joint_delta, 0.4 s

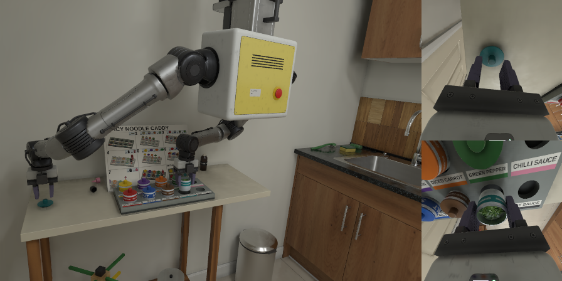R joints 44 2 -104 104 41 -89 117, 215 96 75, 0 0 -100, -16 -99 0, 51. L joints 12 53 -18 66 57 -73 -19, 416 599 48, 0 -1 -100, -17 -99 1, 36. Torso joints 547. Base. Camera -695 699 537, 76 -61 -24, -61 -79 8

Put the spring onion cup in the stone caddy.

R496499497490498503497497 L500495497494494507499500 B500500500
